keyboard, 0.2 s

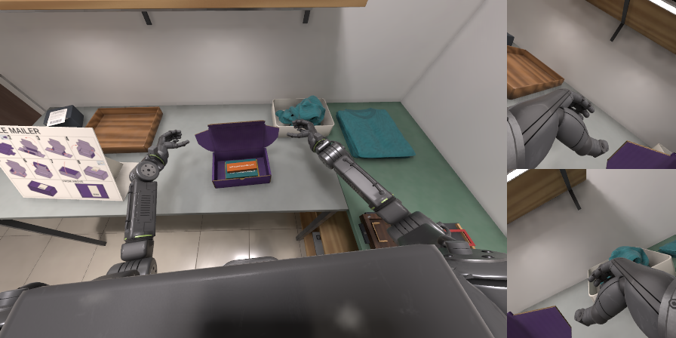R 157 490 506, -83 33 45, 45 -9 89, 50, tips 12 8 105, 18 71 106, 3 71 105, -11 71 102, -23 73 92. L -280 495 462, 73 26 64, 66 0 -75, 50, tips 12 -8 104, 17 -71 105, 3 -71 105, -10 -71 102, -23 -73 92. Base. Head -6 57. Camera 661, 0 84 54, 100 0 0

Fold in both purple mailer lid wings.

R> a1 f2 w2 k1 e1 j2
